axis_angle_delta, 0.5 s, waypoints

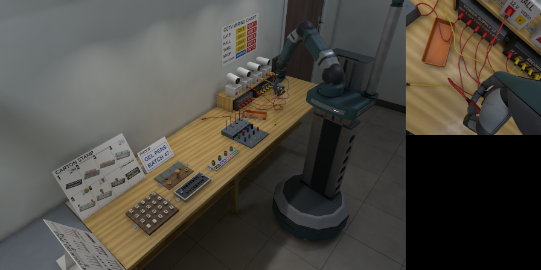R -75 -426 132, 1 63 -77, 1 -77 -63, 0, tips 17 35 106, 19 55 108, 7 45 63. Base. Camera 1562 763 1243, -48 -65 -59, -77 63 -6

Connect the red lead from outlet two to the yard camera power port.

position: -4.0 -4.7 1.2; rotation: -0.16 0.08 0.98 41.0; gripper: 0.0; thumb: 0.4 1.5 -0.7; index: 0.3 -1.5 -0.9; middle: 0.0 0.0 0.1
base: 0.0 0.0 0.0
